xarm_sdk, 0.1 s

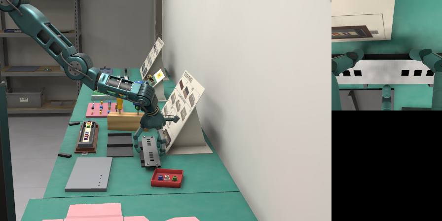R 566 157 27, 0 0 -100, -12 -99 0, 92, tips 0 -55 153, 47 27 152, -47 27 153. Base. Camera 1130 -1434 638, -30 92 -26, 95 31 1
arm.set_servo_cartesian([565.7, 157.5, 26.5, 180.0, 0.0, -6.7])
arm.set_gripper_position(531)
arm.move_thumb(0.0, -54.9, 152.6)
arm.move_index(47.1, 27.2, 152.5)
arm.move_middle(-46.8, 27.0, 152.5)
base.move(0.0, 0.0, 0.0)

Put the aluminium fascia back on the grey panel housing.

arm.set_servo_cartesian([566.2, 157.3, 26.8, 180.0, -0.1, -6.7])
arm.set_gripper_position(510)
arm.move_thumb(0.0, -50.3, 152.6)
arm.move_index(43.7, 25.4, 152.5)
arm.move_middle(-43.1, 24.4, 152.5)
